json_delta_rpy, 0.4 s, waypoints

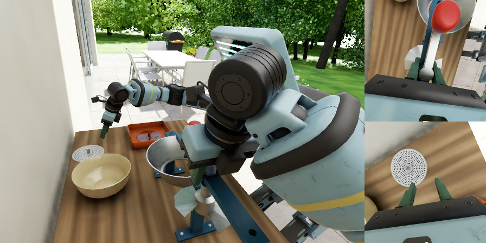R 694 -407 75, 37 -8 -93, -26 -97 -2, 49. L 506 225 290, 0 -34 -94, -100 0 0, 28. Base. Camera 660 491 544, -32 -84 -43, -94 34 4

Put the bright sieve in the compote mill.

{"right": {"position": {"x": 30.1, "y": 23.5, "z": -7.8}, "rotation": {"roll": -0.5, "pitch": -1.1, "yaw": 2.4}}, "left": {"position": {"x": -0.2, "y": 0.1, "z": 1.4}, "grip": 0.00}}
